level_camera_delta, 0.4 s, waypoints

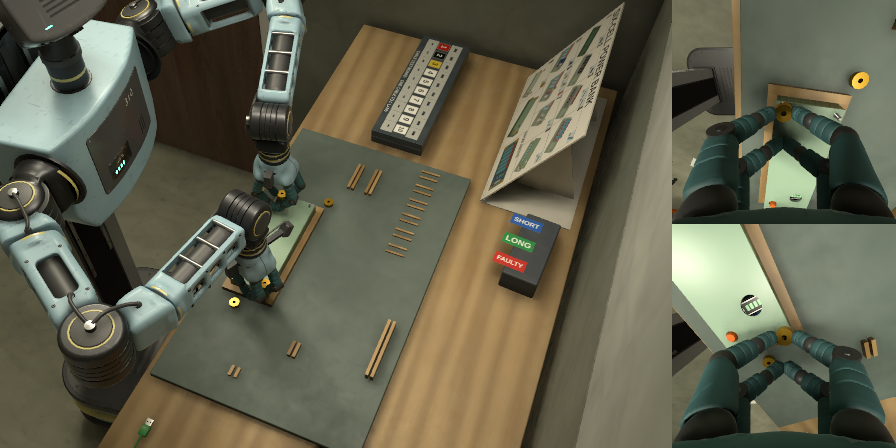R -149 1136 706, 0 100 0, 67 0 -74, 13, tips 18 -14 130, 19 15 131, -19 6 128, -19 -6 128. L -116 1137 916, 0 100 0, 97 0 -26, 13, tips 19 14 131, 19 -15 131, -19 -7 128, -19 5 128. Base. Camera 1199, 0 80 60, 100 0 0

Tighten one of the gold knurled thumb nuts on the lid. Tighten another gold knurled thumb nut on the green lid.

R496499517500614500488t500511495i500483492m500492496r500507496 L487500512500614501487t500489496i500517493m500508496r500492496 B500500500
